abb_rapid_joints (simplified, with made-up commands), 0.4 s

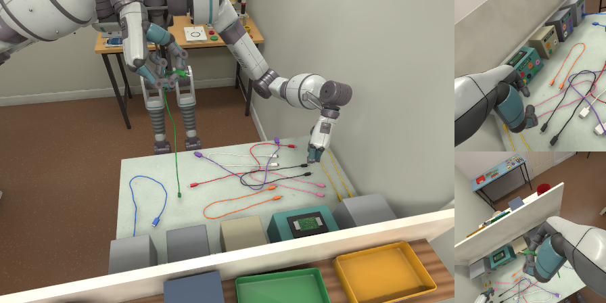R joints 107 34 -63 114 75 -94 135, 645 46 589, 12 71 -69, 71 -54 -44, 0, tips 27 42 133, 27 69 136, 9 56 78. L joints 26 33 21 101 53 -92 -31, 612 515 159, -1 -1 -100, -90 43 1, 12, tips 24 -35 133, 26 -81 135, 9 -54 93. Torso joints 536. Base. Camera 1180 28 943, -63 17 -76, 21 98 4
T_ROB_R: MoveAbsJ [107.2,33.6,-63.0,113.5,75.2,-94.3,135.0], v10, fine, tool0;
T_ROB_R: g_MoveTo 0.2;
T_ROB_R: Set_thumb [27.0,42.1,133.5];
T_ROB_R: Set_index [27.2,69.1,135.8];
T_ROB_R: Set_middle [8.7,56.3,78.4];
T_ROB_L: MoveAbsJ [25.8,33.4,20.8,101.4,53.0,-92.2,-30.9], v10, fine, tool0;
T_ROB_L: g_MoveTo 12.2;
T_ROB_L: Set_thumb [24.4,-35.3,133.2];
T_ROB_L: Set_index [26.0,-81.5,135.2];
T_ROB_L: Set_middle [8.7,-54.3,92.7];
Set_torso [536.0];
Set_base [0.0,0.0,0.0];

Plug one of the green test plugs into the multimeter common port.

T_ROB_R: MoveAbsJ [98.7,34.4,-66.7,117.3,67.6,-89.0,143.8], v300, fine, tool0;
T_ROB_R: g_MoveTo 0.0;
T_ROB_R: Set_thumb [28.6,52.4,129.4];
T_ROB_R: Set_index [29.2,59.3,130.0];
T_ROB_R: Set_middle [8.7,56.3,78.6];
T_ROB_L: MoveAbsJ [25.7,33.4,20.8,101.4,53.0,-92.2,-30.9], v10, fine, tool0;
T_ROB_L: g_MoveTo 12.3;
T_ROB_L: Set_thumb [24.2,-34.7,133.2];
T_ROB_L: Set_index [25.9,-82.0,134.5];
T_ROB_L: Set_middle [8.7,-54.3,92.8];
Set_base [-0.1,0.0,0.0];
